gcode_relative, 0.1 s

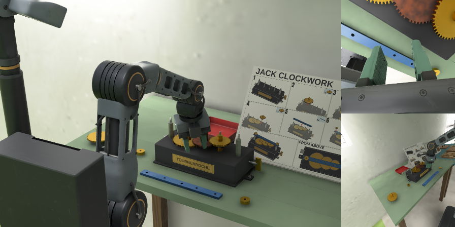R 456 -8 121, 21 0 -98, 63 -76 14, 40. Base. Camera -885 -710 893, 79 46 -41, 49 -87 -3

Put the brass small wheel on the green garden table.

G91 G1 X17.0 Y-8.5 Z9.4 A2.6 B-2.3 C-9.7 S39.9
